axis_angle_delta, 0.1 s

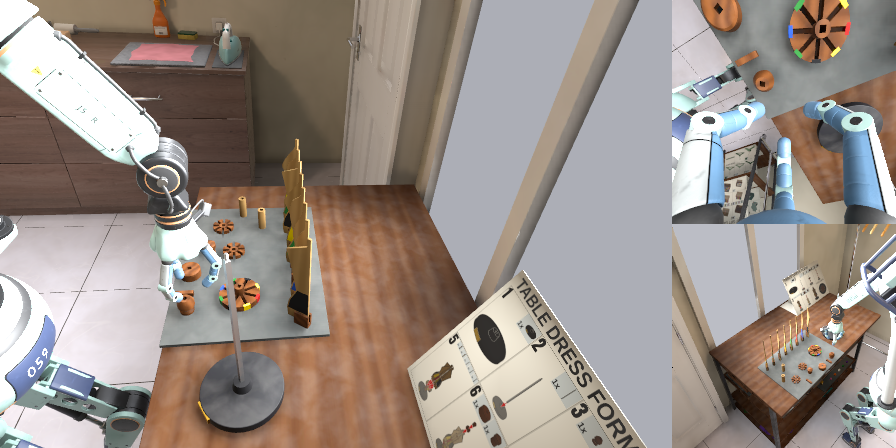R 333 64 127, 0 -1 -100, 66 -75 1, 50, tips 0 -33 146, 29 17 146, -29 17 147. Base. Camera 554 -508 717, 8 79 -61, 100 -4 7

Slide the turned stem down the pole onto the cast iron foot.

position: -1.7 2.3 -3.7; rotation: 0.31 0.05 0.95 1.6; gripper: 5.0; thumb: 0.0 0.0 0.0; index: 0.0 0.0 0.0; middle: 0.0 0.0 0.0
